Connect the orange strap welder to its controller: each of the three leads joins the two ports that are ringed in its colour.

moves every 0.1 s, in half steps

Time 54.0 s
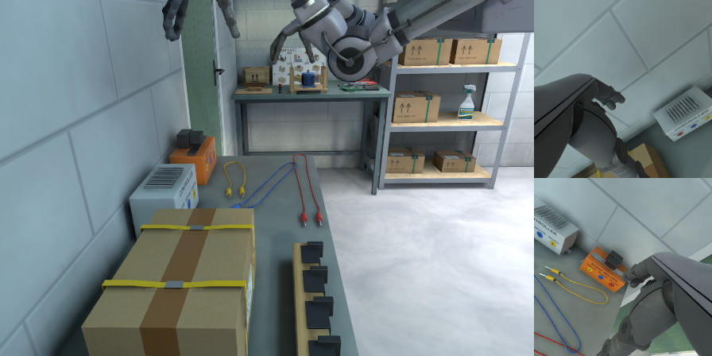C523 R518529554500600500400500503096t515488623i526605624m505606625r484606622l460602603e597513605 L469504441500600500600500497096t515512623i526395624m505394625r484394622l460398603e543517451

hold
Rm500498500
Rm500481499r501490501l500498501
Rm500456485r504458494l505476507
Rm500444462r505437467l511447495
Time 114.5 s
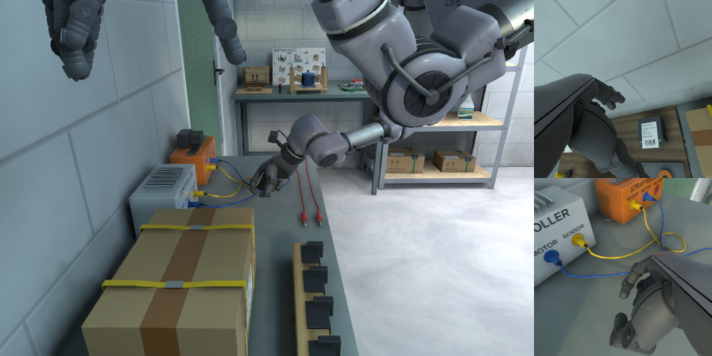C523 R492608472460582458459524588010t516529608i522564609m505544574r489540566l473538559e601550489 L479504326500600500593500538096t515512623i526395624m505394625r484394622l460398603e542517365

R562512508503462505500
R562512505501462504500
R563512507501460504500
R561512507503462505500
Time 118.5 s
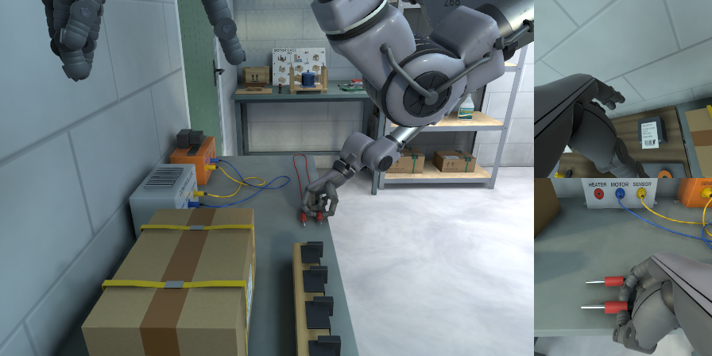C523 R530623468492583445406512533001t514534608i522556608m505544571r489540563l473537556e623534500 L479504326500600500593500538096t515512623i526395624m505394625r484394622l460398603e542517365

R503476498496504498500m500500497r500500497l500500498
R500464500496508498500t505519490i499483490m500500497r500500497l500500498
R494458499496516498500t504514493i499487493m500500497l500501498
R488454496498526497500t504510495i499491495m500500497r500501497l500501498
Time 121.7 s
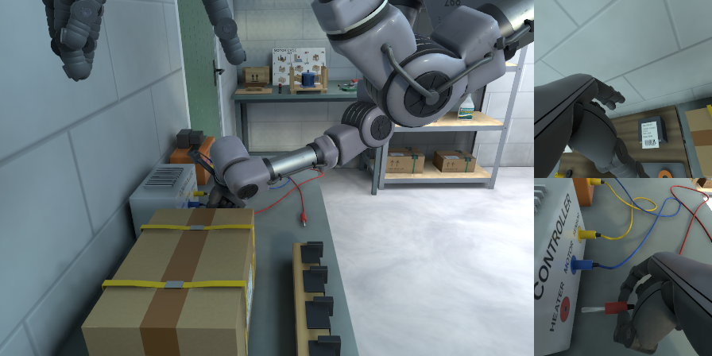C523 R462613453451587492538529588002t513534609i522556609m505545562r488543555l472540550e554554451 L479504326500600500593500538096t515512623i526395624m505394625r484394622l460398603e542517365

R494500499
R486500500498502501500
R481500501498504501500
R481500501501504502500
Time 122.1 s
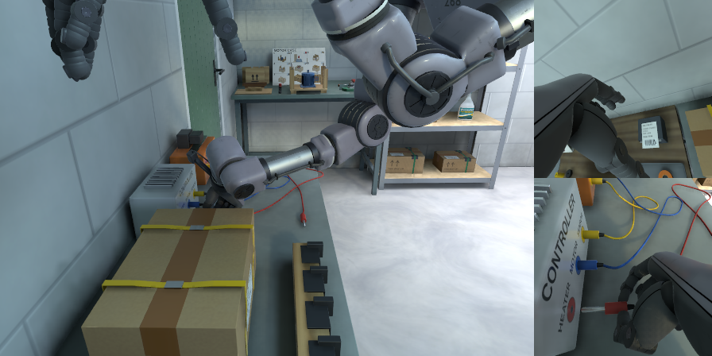C523 R459614454451587492539530587002t513534609i522556609m505545562r488543555l472540550e551553451 L479504326500600500593500538096t515512623i526395624m505394625r484394622l460398603e542517365

R481500501
R481500501
R481500501
R483500500500502500500
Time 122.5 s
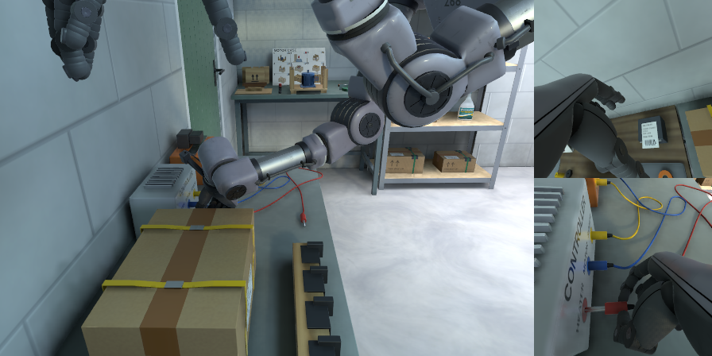C523 R455614454450586493540530587002t513534609i522556609m505545562r488543555l472540550e547552451 L479504326500600500593500538096t515512623i526395624m505394625r484394622l460398603e542517365

R483498500
R483496500500502500500
R478494500500502500500t503512494i499490494l500500501
R476494500498502501500t504513493i499488493
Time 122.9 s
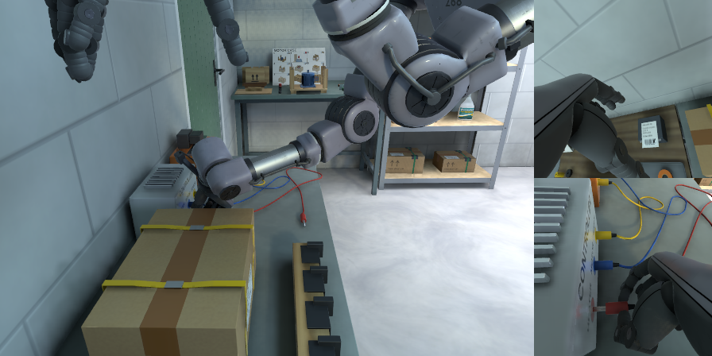C523 R452613454450587494542530586002t513534608i522556609m505545562r488543555l472540550e543551450 L479504326500600500593500538096t515512623i526395624m505394625r484394622l460398603e542517365

R478496500t504515492i499486492
R480494499t506517491i499485490
R477492499t506518491i499483489
R474492498t507519490i498482488
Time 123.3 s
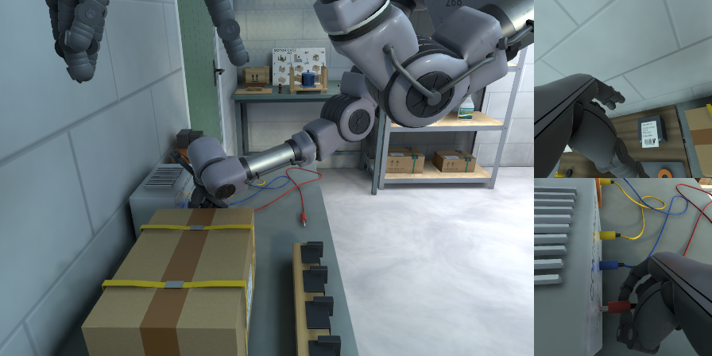C523 R451614454451587494543530585000t511536607i522556609m505545562r488543555l472540551e541550450 L480505326500600500593500538096t515512623i526395624m505394625r484394622l460398603e542517365

R473492499
R470490499
R467490498
R464490498
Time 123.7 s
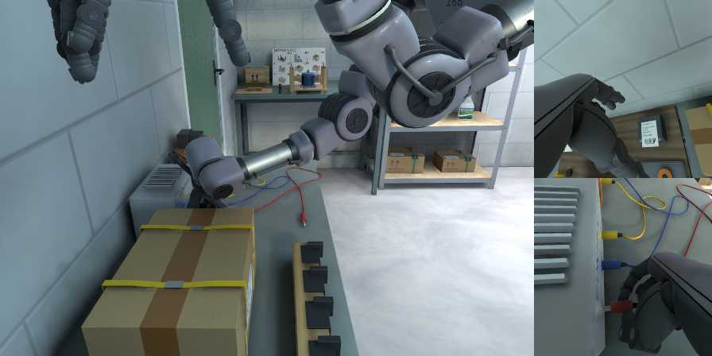C523 R450614454451587494543530585000t509537606i522557609m505545562r488543555l472540551e539549450 L480505326500600500593500538096t515512623i526395624m505394625r484394622l460398603e542517365

R463488499
R468490500
R473490499
hold
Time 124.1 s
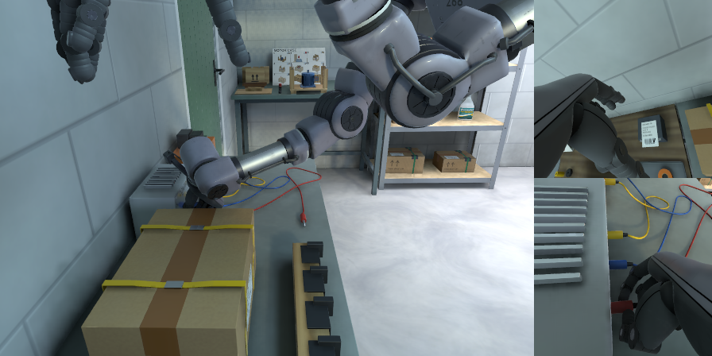C523 R447614454451587494543530585000t509537606i522557609m505545562r488543555l472540551e536547450 L480505326500600500593500538096t515512623i526395624m505394625r484394622l460398603e542517365

R483494500501500504500
R490496500
R497498500501498504500
R503500500499498506500
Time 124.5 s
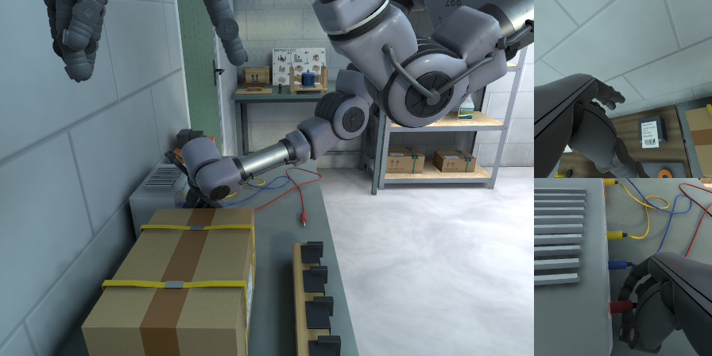C523 R448614454449586495542530585000t509537606i522557609m505545562r488543555l472540551e538549450 L479504326500600500593500538096t515512623i526395624m505394625r484394622l460398603e542517365

hold
R500500500t508517492i498482489
Rt507512495i499486493l500500499
Rt507508497i499490495
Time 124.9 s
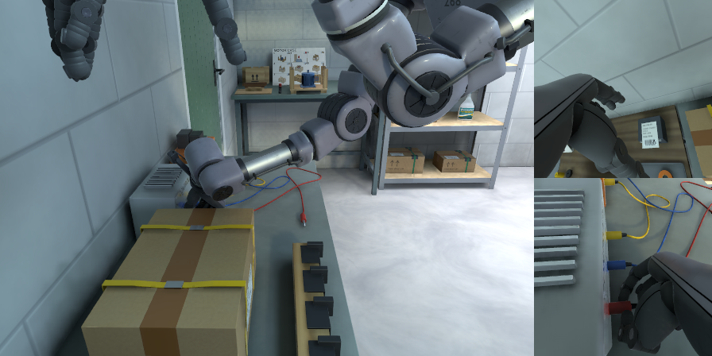C523 R448613454448585494542531585000t510536607i522556610m505545562r488543555l472540551e540549450 L479504326500600500593500538096t515512623i526395624m505394625r484394622l460398603e542517365

hold
Rt506505498i499494496m500500502r500499502l500499502
Rt505499500i500502499m500499506r500497506l500499504
Rt504494501i500507500m500499510r500499507l501498508
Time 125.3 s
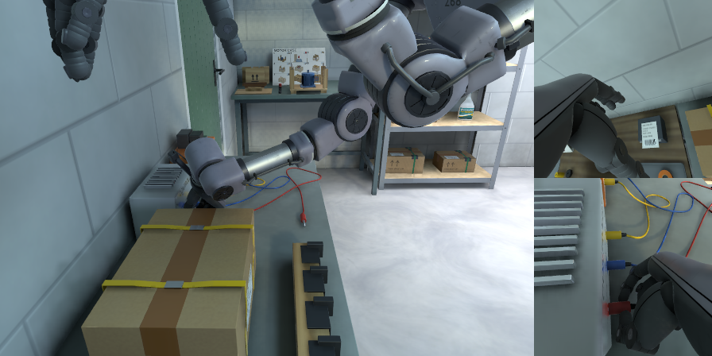C523 R448614454448585494542531585001t511534608i522557609m505545564r488542557l472539552e540549450 L479504326500600500593500538096t515512623i526395624m505394625r484394622l460398603e542517365

Rt505494501i501508500r500498508
Rt503495500i501507500m500500506l500499505
Rt501498500i500502500m500500503r500499504
hold
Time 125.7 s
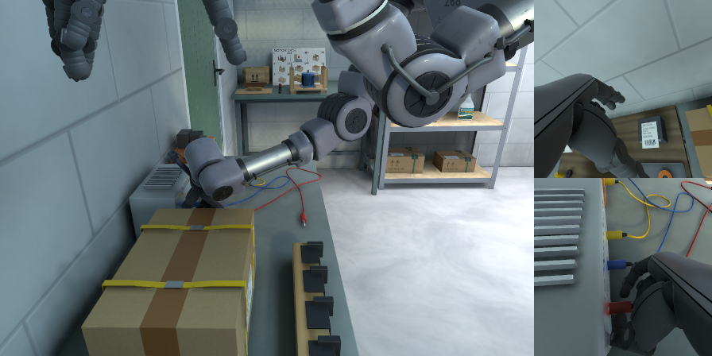C523 R448614454448585494542531585011t516528608i523565609m505544574r489540566l473538559e540549450 L479504326500600500593500538096t515512623i526395624m505394625r484394622l460398603e542517365

R500498500
R506490501
R512482499
R520472498500494500500
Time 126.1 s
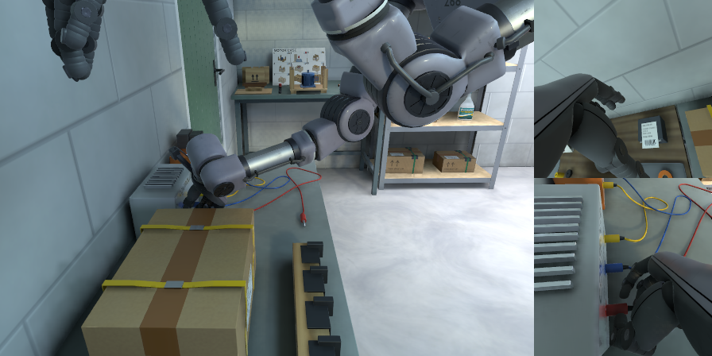C523 R449611454448585494541531586010t516529609i522564609m505544574r489540566l473538559e541550450 L479504326500600500593500538096t515512623i526395624m505394625r484394622l460398603e542517365

R529466499501488502500
R537468501502480503500
R541474503502472503500
R547486508503466505500
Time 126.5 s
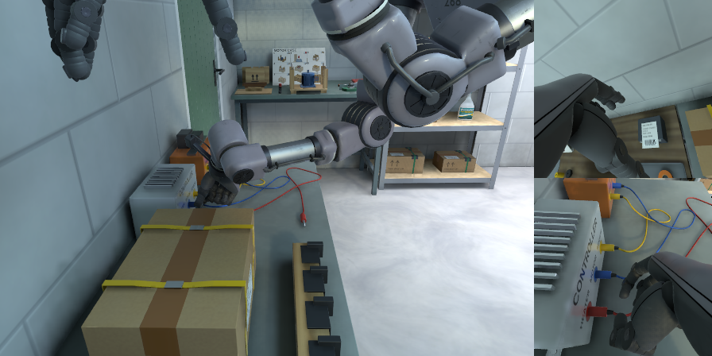C523 R456604454448584487528531591010t516529609i522564609m505544574r489540566l473538559e554554453 L479504326500600500593500538096t515512623i526395624m505394625r484394622l460398603e542517365

R552496512503464505500
R556504517503464505500
R553506519503464505500
R551510521503464505500
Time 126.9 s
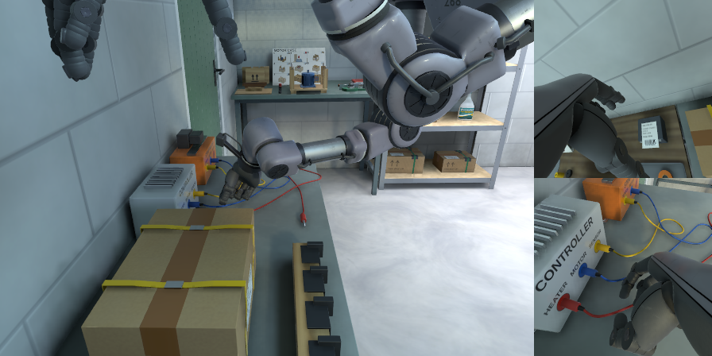C523 R470605457450583474498529596010t516529609i522564609m505544574r489540566l473538559e572558460 L479504326500600500593500538096t515512623i526395624m505394625r484394622l460398603e542517365

R551512521503466505500
R552512522503464505500
R551510521502464503500
R551510521501464504500
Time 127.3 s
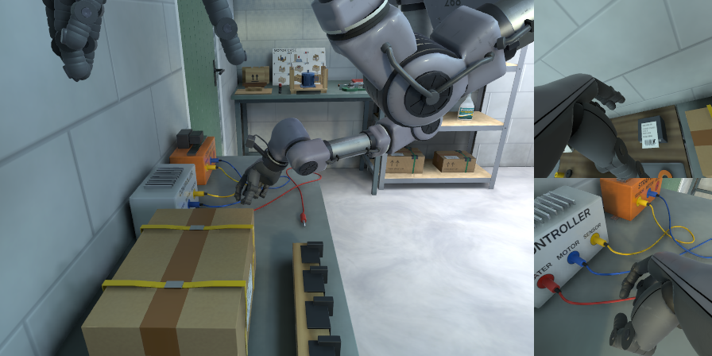C523 R481607461456582463471526592010t516529609i522564609m505544574r489540566l473538559e588557471 L479504326500600500593500538096t515512623i526395624m505394625r484394622l460398603e542517365

R551510521502466506500
R552512522503464505500
R548512520502466503500
R548510520501464504500
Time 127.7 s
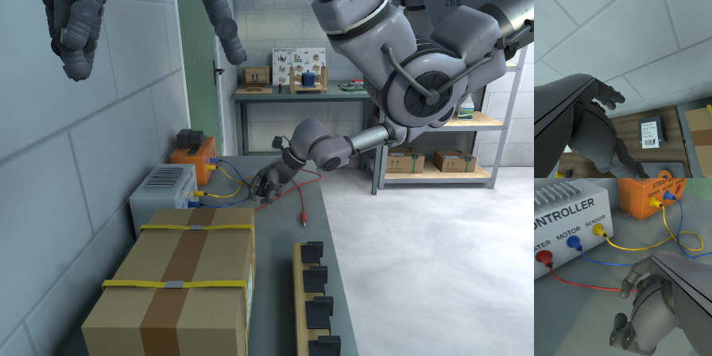C523 R492609465465581454447523582010t516529609i522564609m505544574r489540566l473538559e600552483 L479504326500600500593500538096t515512623i526395624m505394625r484394622l460398603e542517365

R551510521502464506500
R552512522503464505500
R551510521502464503500
R550510519502464503500
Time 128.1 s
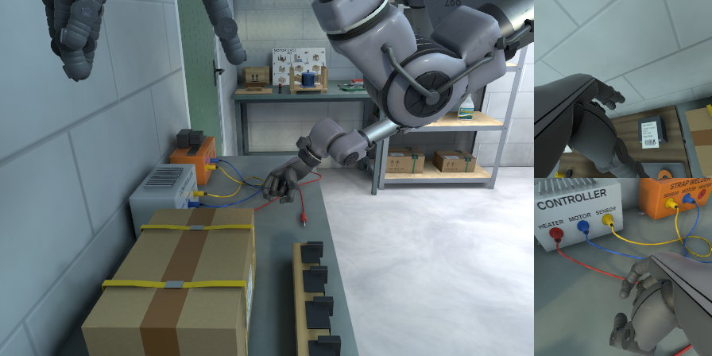C523 R504612470476582447426519564010t516529609i522564609m505544574r489540566l473538559e609544497 L479504326500600500593500538096t515512623i526395624m505394625r484394622l460398603e542517365

R550510519503466505500
R550512519502466506500
R550512519501466504500
R541510517502470503500
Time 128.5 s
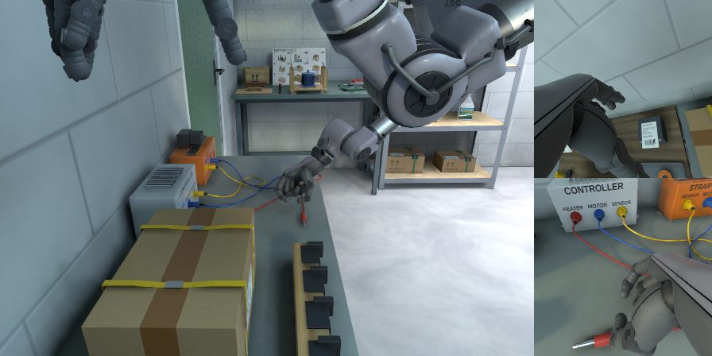C523 R515614473487582444411515544010t516529609i522564609m505544574r489540566l473538559e614536508 L479504326500600500593500538096t515512623i526395624m505394625r484394622l460398603e542517365

R534506513502474503500
R523504508501482502500
R517504507501488502500
R509502503
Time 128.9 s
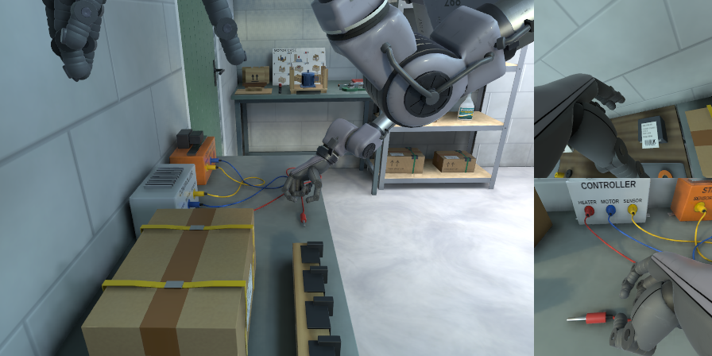C523 R520615475492582444406513533010t516529609i522564609m505544574r489540566l473538559e615532513 L479504326500600500593500538096t515512623i526395624m505394625r484394622l460398603e542517365

R503500500500498500500
hold
hold
R500506490
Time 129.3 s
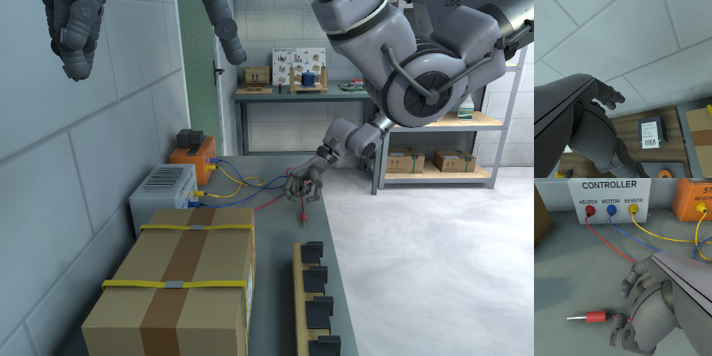C523 R520615475492582444406513532010t516529609i522564609m505544574r489540566l473538559e615531514 L479504326500600500593500538096t515512623i526395624m505394625r484394622l460398603e542517365

R500512478
R499518467
R498524465
R500528476
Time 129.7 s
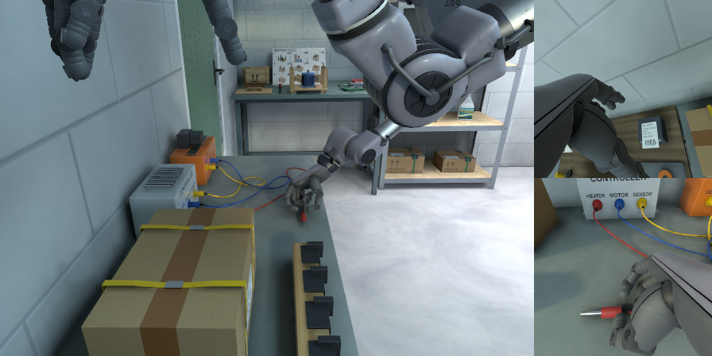C523 R520620468492582444406513532010t516529609i522564609m505544574r489540566l473538559e616536505 L479504326500600500593500538096t515512623i526395624m505394625r484394622l460398603e542517365

R501526487
R499522496
R499516498
hold
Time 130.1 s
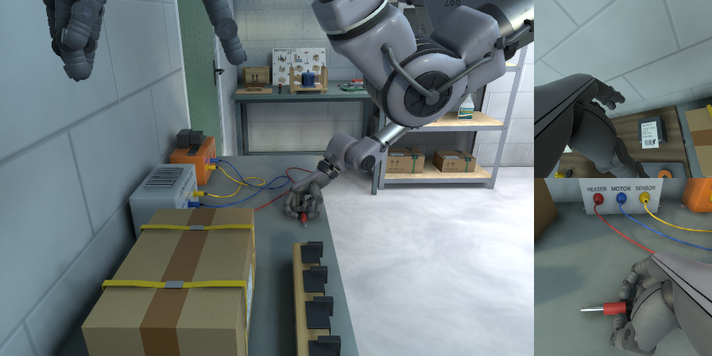C523 R520623468492583445406513533010t516529609i522564609m505544574r489540566l473537558e615539501 L479504326500600500593500538096t515512623i526395624m505394625r484394622l460398603e542517365

hold
R500508497496498498500l500501502
hold
hold
hold
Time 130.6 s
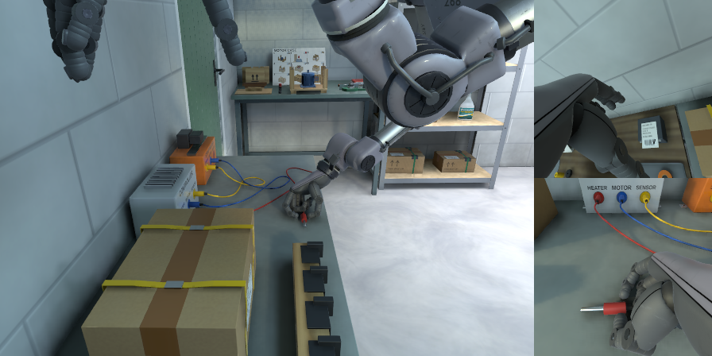C523 R520623468493584446406513532010t516528609i522564609m505544574r489540566l473537559e615539501 L479504326500600500593500538096t515512623i526395624m505394625r484394622l460398603e542517365

Rt500504500i500497500
Rt500505500i500495500l500500501
hold
Rt500503500i500495500
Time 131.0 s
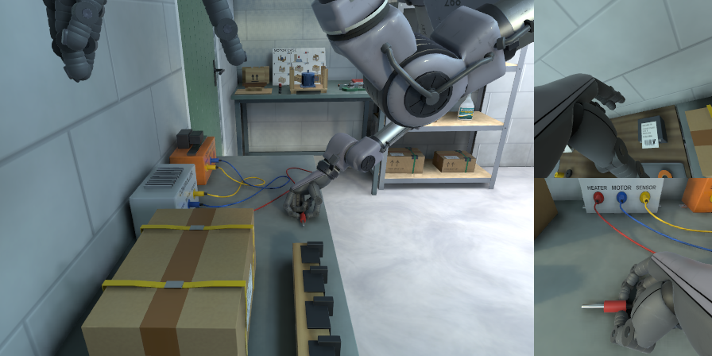C523 R520623468493584446406513532004t516532609i522560610m505544574r489540566l473537559e615539501 L479504326500600500593500538096t515512623i526395624m505394625r484394622l460398603e542517365

Rt500498500i500498500
Rt500505497i499494497m500500499r500500499l500501500
Rt502514493i499486492m500500497r500500497l500501499
Rt503521489i499481488l500500497
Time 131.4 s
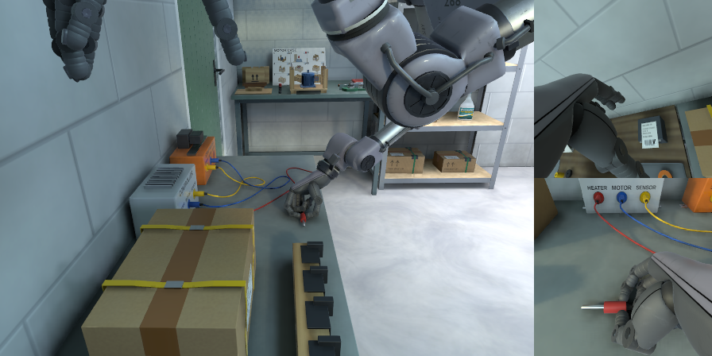C523 R520623468493584446406513532002t515533608i522557609m505544573r489540565l473537558e615539501 L479504326500600500593500538096t515512623i526395624m505394625r484394622l460398603e542517365

R502504499m500500497r500500497
R503494498t504521489m500500497r500500497l500500498
R503480498496502501500m500500497r500500497l500500498
R503462500497506500500i499482488m500500497r500500497l500500498
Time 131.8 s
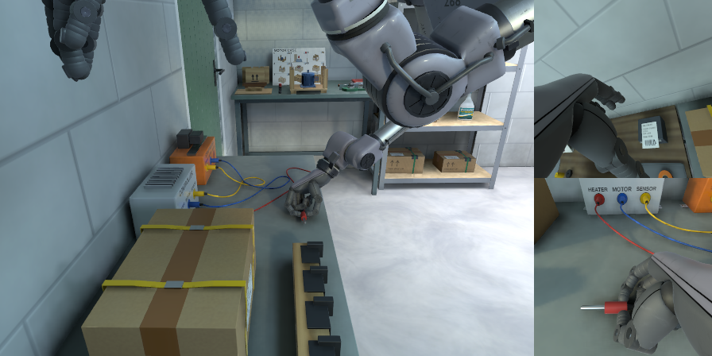C523 R520621467493583444406513532001t513534608i522556609m505544569r489540561l473537555e616538502 L479504326500600500593500538096t515512623i526395624m505394625r484394622l460398603e542517365

R496448512496514498500t505517492i499485491m500500497r500501497l500501498
R489442527498522497500t504512494i499489494m500500497l500501498
R483450546498528497500i499490494m500500497r500501497l500501498
R475468569498532497500t504514493i499488493m500500497
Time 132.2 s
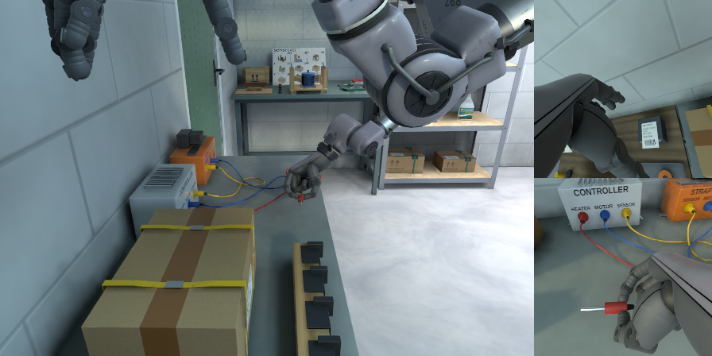C523 R518610473486582445413516546001t513534608i522556609m505544565r488541558l473538552e617532510 L479504326500600500593500538096t515512623i526395624m505394625r484394622l460398603e542517365

R467484586497536495500t504516492i499486491r500501498l500501499
R464494591497538495500t505518491i499484490m500501498
R464498588497538495500t505519489i499483488r500502499l500501499
R464500591498538494500t506520489i499482488l500501499
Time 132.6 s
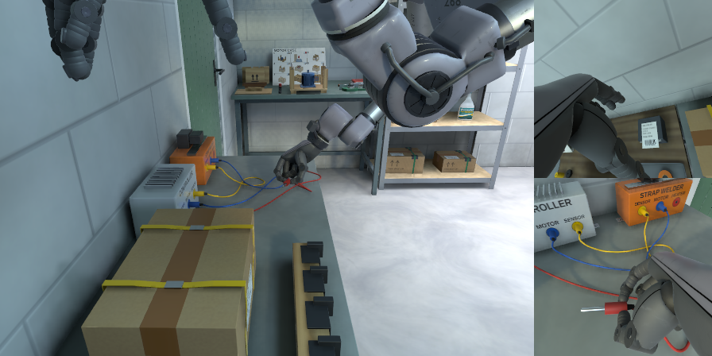C523 R510607493475582448429521567001t513534608i522556609m505545563r488542556l473539551e606524527 L479504326500600500593500538096t515512623i526395624m505394625r484394622l460398603e542517365

R465500590499538496500
R465500590499538496500l500501500
R465500590498538494500
R464498591498538494500t506519490i499483489
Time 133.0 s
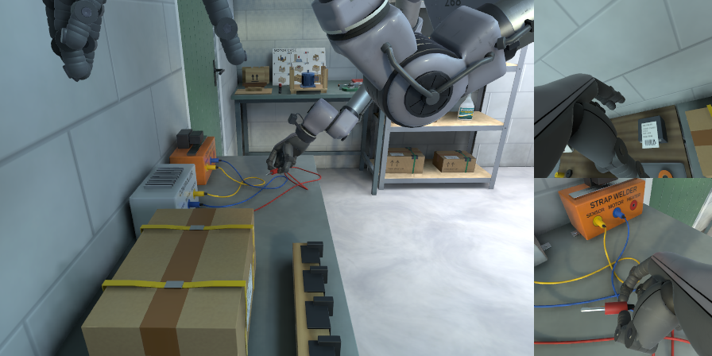C523 R502607513465582456451524584001t513534608i522556609m505545562r488543555l472540551e594517538 L479504326500600500593500538096t515512623i526395624m505394625r484394622l460398603e542517365

R464498591498538494500t506519489
R466498587499538496500t506520489i499482488
R465498590499538496500t506518490i499484489
R464500588498536494500t506520489i499482488
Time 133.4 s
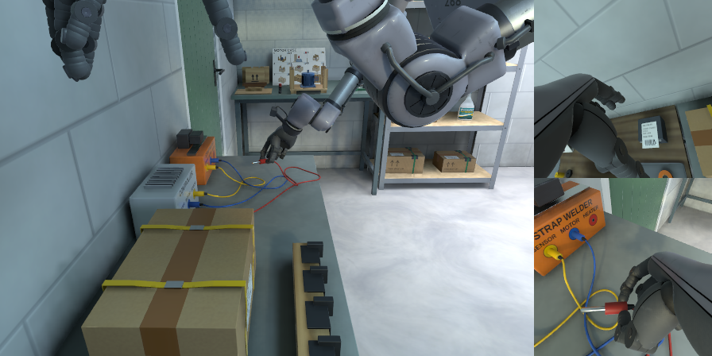C523 R494607533457583465478527594001t513534608i522556609m505545562r488543555l472540551e582510544 L479504326500600500593500538096t515512623i526395624m505394625r484394622l460398603e542517365

R464498588498536494500
R462498590498538494500
R462500590499538496500
R459502587501538494500
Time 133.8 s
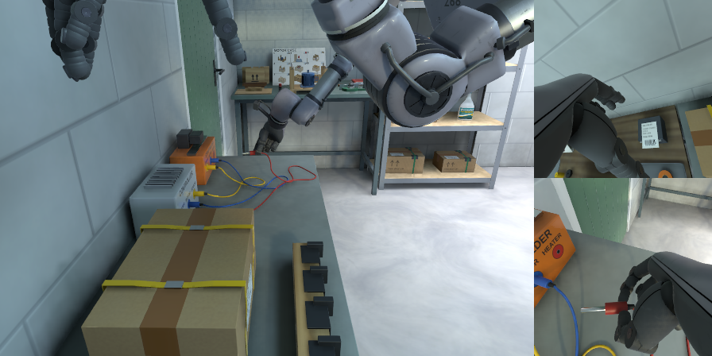C523 R485607553452584477505530595001t512534608i522556609m505545562r488543555l472540551e572509544 L479504326500600500593500538096t515512623i526395624m505394625r484394622l460398603e542517365

R452506578500536493500
R442514560499534496500
R441522538499530496500
R447526518499526496500
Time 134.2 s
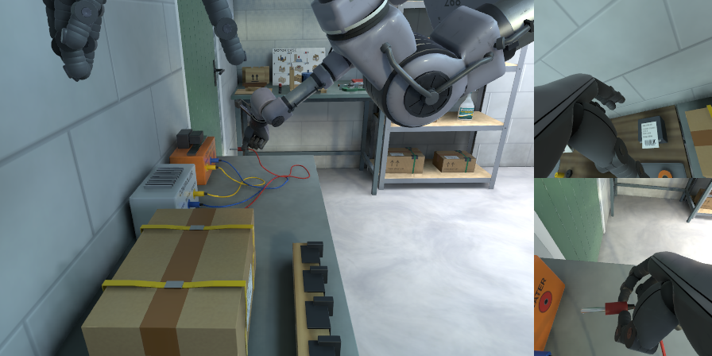C523 R474609568451586488530530590001t512534608i522556609m505545562r488543555l472540551e561523535 L479504326500600500593500538096t515512623i526395624m505394625r484394622l460398603e542517365

R452522504500518497500
R463518499
R479514498
R492506499t506516491i499485490
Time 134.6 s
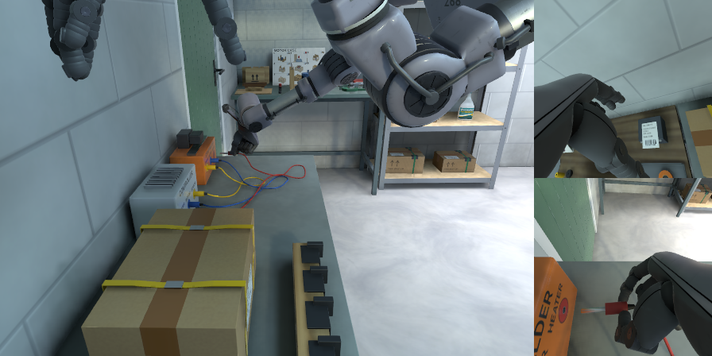C523 R466613569451587492538530588001t512534608i522556609m505545562r488543555l472540551e551531525 L479504326500600500593500538096t515512623i526395624m505394625r484394622l460398603e542517365

Rt505512495i499489494m500501499r500500499l500501499
R500500500500500500500t505509496i499492495
hold
Rm500500501r500500501
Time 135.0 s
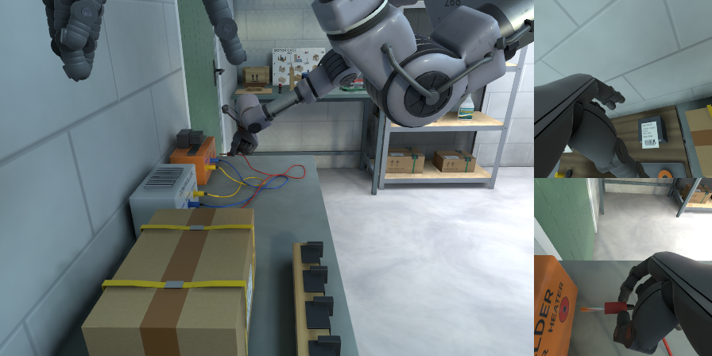C523 R466613569451587492538530588002t513534609i522556609m505546562r488543555l472541550e551532525 L479504326500600500593500538096t515512623i526395624m505394625r484394622l460398603e542517365

hold
hold
R494500499
R490500500
